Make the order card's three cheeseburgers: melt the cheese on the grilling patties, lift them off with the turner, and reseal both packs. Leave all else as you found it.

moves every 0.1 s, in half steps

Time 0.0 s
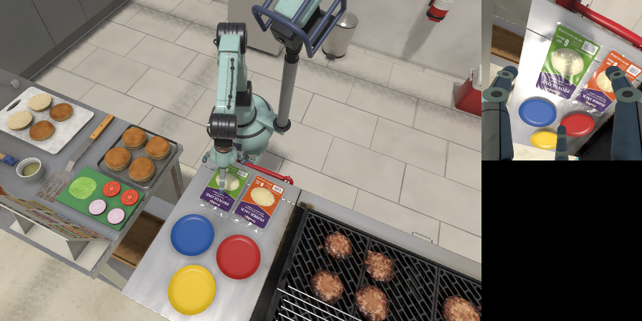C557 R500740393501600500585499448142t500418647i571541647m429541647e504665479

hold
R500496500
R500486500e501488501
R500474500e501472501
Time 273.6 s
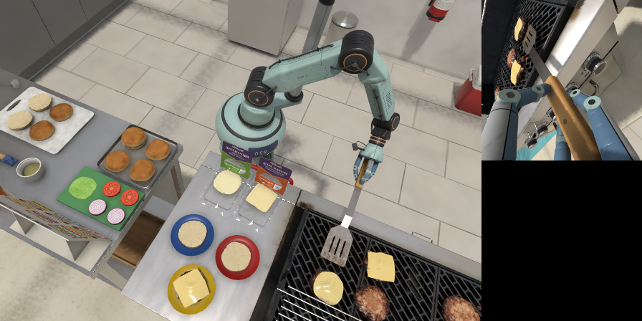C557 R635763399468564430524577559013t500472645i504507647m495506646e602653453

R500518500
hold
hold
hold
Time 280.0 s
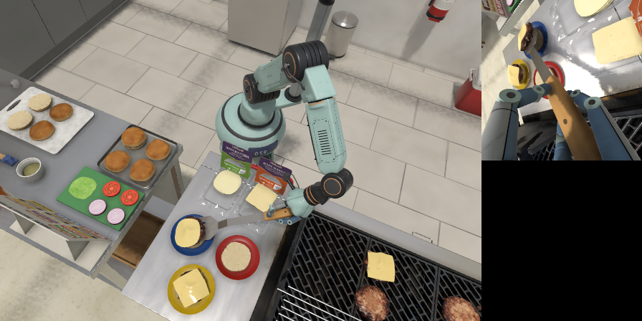C557 R544737351446584495584554510013t500473645i504507647m495507646e554640423

R461428499502500477500
R473448498500500486500
R487474499501500494500
R507494500
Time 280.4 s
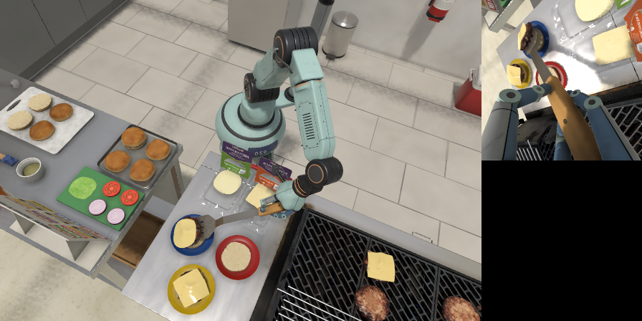C557 R539728351457590496589543511013t500472645i504507647m495507646e547634430

R536502501499502506500
R559504503
R572506504500500507500
R574506505
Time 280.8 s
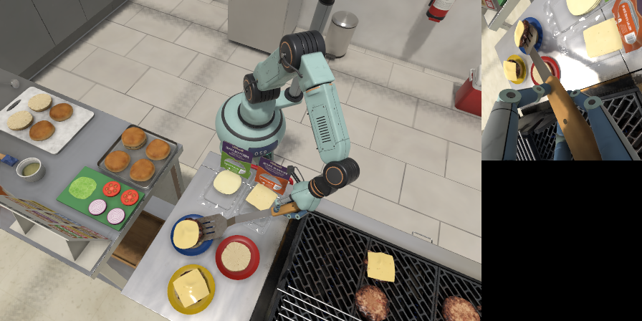C557 R552729351454589496588546510013t500472645i504507647m495507646e552636428

R573502503500500504500
R574502505500500507500
R580506503498500516500
R580508503498500523500
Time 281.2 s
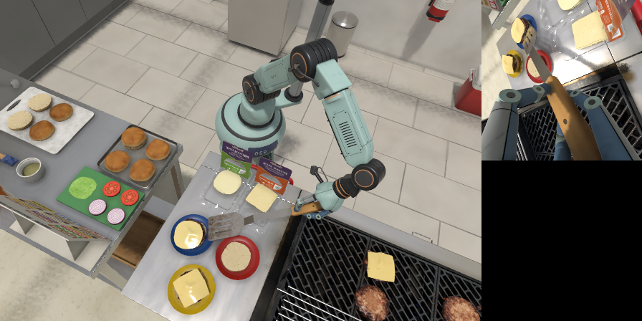C557 R569730352447584495584554510013t500472645i504507647m495506646e561640425

R568508502500500522500
R544504502500500514500
R520502501500500507500
hold
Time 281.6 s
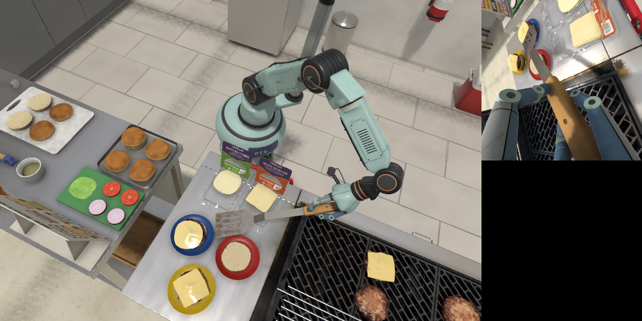C557 R577731353439579495578561510013t500472645i504507647m495506646e569646422

hold
R530498517500492500500
R564498537498486501500
R585498550498480504500
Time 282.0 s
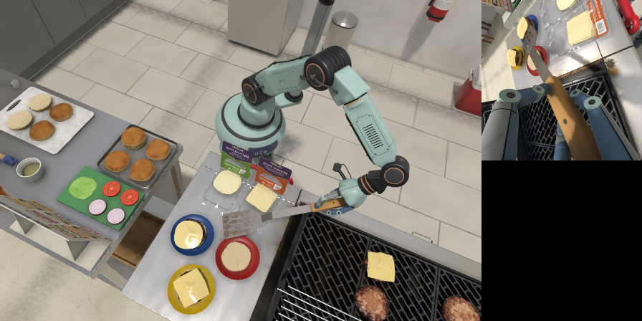C557 R585731358439579490577562515013t500472645i504507647m495506646e572646424

R592498555497478507500
R592498555498478508500
R592500558498476508500
R590500559497476507500
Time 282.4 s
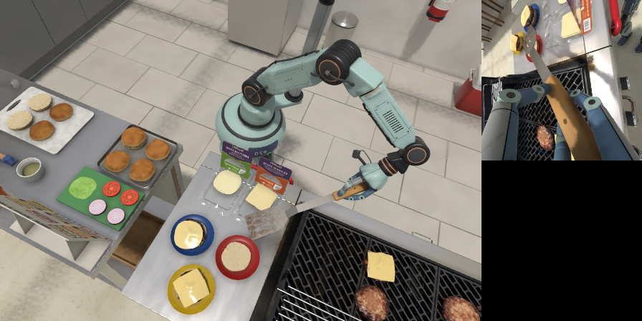C557 R605731370437574477569567527013t500472645i504507647m495506646e581646432

R586502556497476507500
R583506556497474507500
R578508555497474507500
R565512556497472507500
